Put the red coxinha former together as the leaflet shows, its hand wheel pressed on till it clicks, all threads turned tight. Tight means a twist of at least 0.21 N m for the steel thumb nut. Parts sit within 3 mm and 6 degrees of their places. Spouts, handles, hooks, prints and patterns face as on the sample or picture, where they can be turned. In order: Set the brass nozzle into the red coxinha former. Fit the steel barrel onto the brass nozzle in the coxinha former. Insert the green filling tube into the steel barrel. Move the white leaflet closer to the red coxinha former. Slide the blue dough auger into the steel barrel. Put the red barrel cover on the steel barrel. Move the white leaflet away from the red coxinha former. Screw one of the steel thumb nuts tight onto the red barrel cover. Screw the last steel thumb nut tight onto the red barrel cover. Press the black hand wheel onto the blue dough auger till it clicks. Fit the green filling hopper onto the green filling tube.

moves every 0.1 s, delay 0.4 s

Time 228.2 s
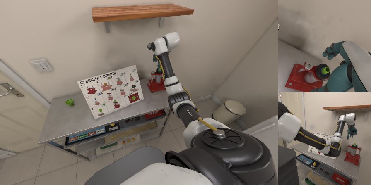C548 R534595411500600502486498599079t515500625i524594625m506594625r490540566l478539559e551598325 E473548

hold
hold
B500501503
B502504511
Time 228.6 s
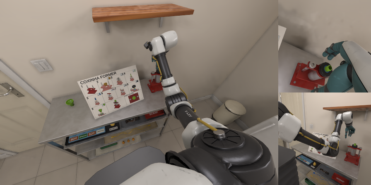C548 R532594408500600501488499599079t515500625i524594625m506594625r490540566l478539559e549598325 E473548

B504508523
B507512536
B509516549
B510520559
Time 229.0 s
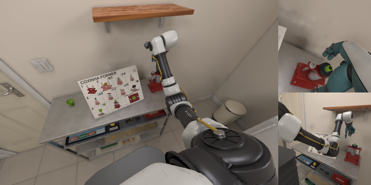C548 R532594408500600501488499599079t515500625i524594625m506594625r490540566l478539559e548598325 E473548

B511523567
B512525573
B513527579
B513527581
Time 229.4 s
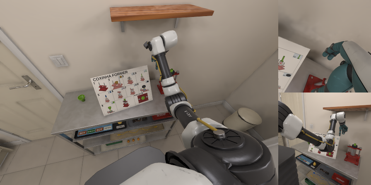C548 R532594408500600501488499599079t515500625i524594625m506594625r490540566l478539559e547598325 E473548

B513527580
B513527579
B512525574
B511523569
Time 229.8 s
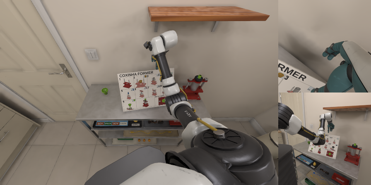C548 R532594408500600501488499599079t515500625i524594625m506594625r490540566l478539559e548598325 E473548

B510520561
B509517551
B507513539
B505509527
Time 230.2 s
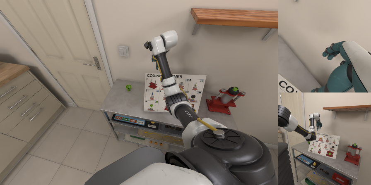C548 R533594408500600501488499599079t515500625i524594625m506594625r490540566l478539559e550598325 E473548

B503505515
hold
hold
hold
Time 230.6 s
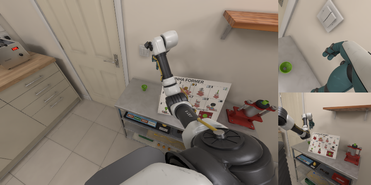C548 R533594408500600501488499599079t515500625i524594625m506594625r490540566l478539559e550598325 E473548

hold
hold
R496507501500501500500
R495518503500502500500
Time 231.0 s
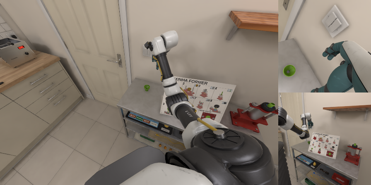C548 R533594408500600501488499599079t515500625i524594625m506594625r490540566l478539559e549598325 E473548

R493534506500503500500
R490543508500504500500
R487550510500505500500
R485552510500505499500
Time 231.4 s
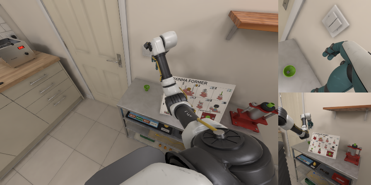C548 R532597409500600501489499599079t515500625i524594625m506594625r490540566l478539559e548600324 E473548

R485553510500505499500
R485552510500505500500
R488553509500505500500
R490553507500505500500
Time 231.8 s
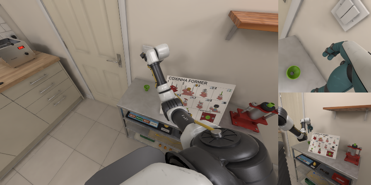C548 R527616413500600501495499600079t515500625i524594625m506594625r490540566l478539559e543606320 E473548

R493549504500505500500
R495543502501504500500
R497533500501503500500
R499524499
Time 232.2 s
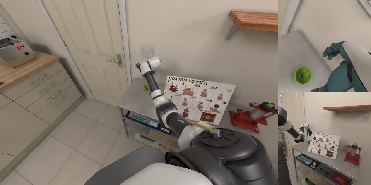C548 R523637417500600499502501600079t515500625i524594625m506594625r490540566l478539559e536609317 E473548

R499512499
hold
hold
hold
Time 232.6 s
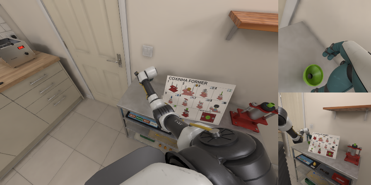C548 R521652418500600500506500600079t515500625i524594625m506594625r490540566l478539559e534610315 E473548

hold
R500505498t500503500i500495500m500495500
R501512498
R501517497t500503500i500495500m500495500
R500514498t500503500i500495500m500495500
R500508498i500495500m500495500
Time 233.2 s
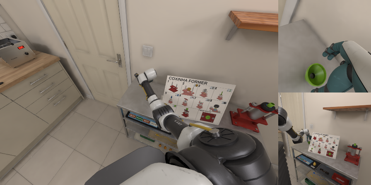C548 R521653418500600500506500600079t515500625i524594625m506594625r490540566l478539559e534610315 E473548

Rt500503500i500495500m500495500
Rt500503500i500495500m500495500
Ri500495500m500495500
Rt500503500i500495500m500495500
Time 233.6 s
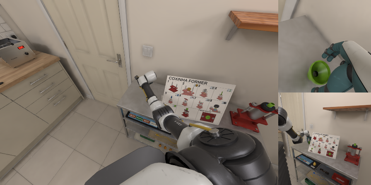C548 R522660418500600500506500600068t515504625i524587625m506587625r490540566l478539560e533611314 E473548

Rt500503500i500495500m500495500
Rt500503500i500495500m500495500
Rt500503500i500495500m500495500
R499498499t500504500i500495500m500495500
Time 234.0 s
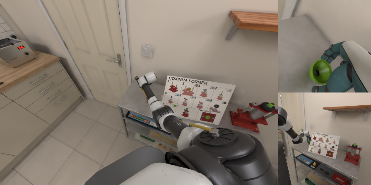C548 R522660418500600500506500600059t515507625i524580625m506581625r490540566l478539559e533611314 E473548

Rt500501500i500499500m500499500
Rt500508500i500497500m500497499r500501499l501500499
Rt501516499i499494499m500494498r500500497l501500497
Rt501520497i499492498m500492497
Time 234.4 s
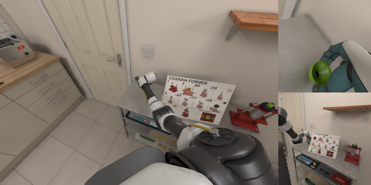C548 R522660418500600500506500600051t515509625i524574626m506575626r490540566l478539559e533611314 E473548

Ri499492498r500500497
Rt501520497i499489498m500489497r500500497l501501497
R500493498r500500497
R500483498r500500497
R500470497500499500500r500500497l500500498
R501459494500497500500
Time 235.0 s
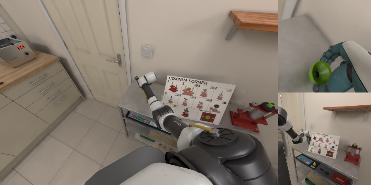C548 R522660418500600500506500600049t515511624i524574625m506575625r490540563l479539557e533611314 E473548

R503455490500495500500
R505455484500494500500r500501498l500501498
R508457478500494500500
R510457472500495500500
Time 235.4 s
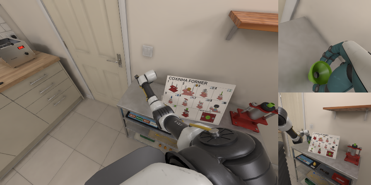C548 R522653417500600500505500600048t515511624i524574625m507574625r490540559l479540553e535611314 E473548

R512457467500494500500r499501499l500501499
R513455463500494500500
R513455462499494500500
R513455462499494500500r500502499
